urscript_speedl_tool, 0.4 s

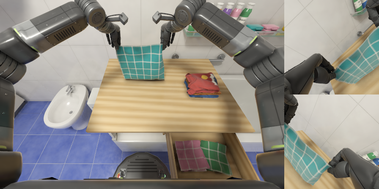R 114 284 542, -2 99 11, -20 -11 97, 0, tips 14 40 125, 22 49 125, 4 47 125, -13 47 122, -28 49 109. L -130 288 542, 1 99 10, -18 10 -98, 0, tips 14 -39 125, 21 -51 126, 4 -47 126, -13 -47 122, -28 -49 110. Base. Head 0 50. Camera 1365, 0 80 60, 100 0 0

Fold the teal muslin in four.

speedl(in_tool([0.014, -0.083, 0.038, 0.00, 0.00, 0.00]), a=5) # right
rq_move(255) # right
set_thumb([0.000, 0.000, 0.000]) # right
set_index([0.000, 0.000, 0.000]) # right
set_middle([0.000, 0.000, 0.000]) # right
set_ring([0.000, 0.000, 0.000]) # right
set_little([0.000, 0.000, 0.000]) # right
speedl(in_tool([0.016, 0.084, 0.040, 0.00, 0.00, 0.00]), a=5) # left
rq_move(255) # left
set_thumb([0.000, 0.000, 0.000]) # left
set_index([0.000, 0.000, 0.000]) # left
set_middle([0.000, 0.000, 0.000]) # left
set_ring([0.000, 0.000, 0.000]) # left
set_little([0.000, 0.000, 0.000]) # left
set_base([0.000, 0.000, 0.000])
set_head([0.00, 0.00])
